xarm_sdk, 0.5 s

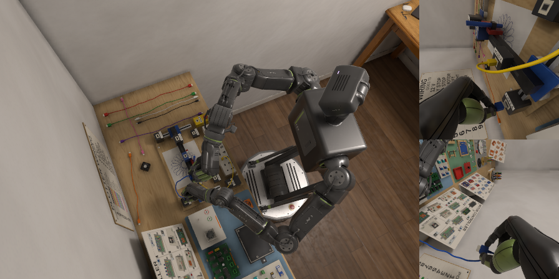R 587 146 487, 75 20 -64, -25 97 0, 6, tips 16 31 124, 16 59 126, 7 45 64, -10 43 57, -21 41 52. L 630 142 98, 67 28 -69, -36 93 3, 0, tips 15 -43 125, 16 -53 126, 6 -44 67, -10 -42 60, -22 -40 54. Base. Camera 609 400 1424, -10 -37 -92, -98 18 3
right.set_servo_cartesian([587.0, 146.0, 486.7, 179.7, 50.5, -165.6])
right.set_gripper_position(50)
right.move_thumb(15.9, 31.0, 124.3)
right.move_index(15.7, 58.6, 125.6)
right.move_middle(6.8, 44.8, 64.5)
right.move_ring(-10.3, 42.8, 57.3)
right.move_little(-21.4, 41.4, 52.0)
left.set_servo_cartesian([630.3, 141.7, 98.2, 177.3, 46.4, -160.9])
left.set_gripper_position(0)
left.move_thumb(14.5, -42.6, 125.1)
left.move_index(16.3, -52.9, 125.9)
left.move_middle(6.4, -43.6, 67.3)
left.move_ring(-9.8, -41.9, 59.8)
left.move_little(-21.7, -40.1, 54.4)
base.move(0.0, 0.0, 0.0)

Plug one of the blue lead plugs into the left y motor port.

right.set_servo_cartesian([586.9, 146.2, 486.5, 179.7, 50.5, -165.6])
right.set_gripper_position(0)
right.move_thumb(16.6, 38.7, 122.4)
right.move_index(16.7, 50.4, 122.8)
right.move_middle(6.8, 44.8, 64.0)
right.move_ring(-10.5, 42.9, 57.3)
right.move_little(-21.0, 41.4, 52.1)
left.set_servo_cartesian([631.4, 142.8, 92.3, 177.9, 45.7, -168.0])
left.move_thumb(15.4, -49.3, 123.2)
left.move_index(17.4, -44.4, 122.9)
left.move_middle(6.4, -43.5, 67.6)
left.move_ring(-9.8, -41.0, 60.0)
left.move_little(-21.5, -40.0, 54.6)
base.move(0.1, -0.1, 0.0)
